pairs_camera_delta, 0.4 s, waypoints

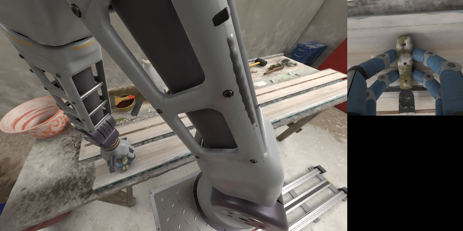R -219 197 516, -1 66 75, -95 24 -22, 20, tips 18 -18 147, 18 18 148, -18 19 147, -18 -17 147. Base. Camera 560, 0 -66 -75

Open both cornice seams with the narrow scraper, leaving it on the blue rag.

position x=+1 y=-7 z=-10 rotation rx=-0.1 ry=+0.3 rz=-0.1 grip=-17 thumb thumb_x=+0 thumb_y=+17 thumb_z=-8 index index_x=+0 index_y=-26 index_z=-13 middle middle_x=+0 middle_y=-25 middle_z=-11 ring ring_x=+0 ring_y=+24 ring_z=-11 | base forward=+0 left=+0 turn_left=+0.0
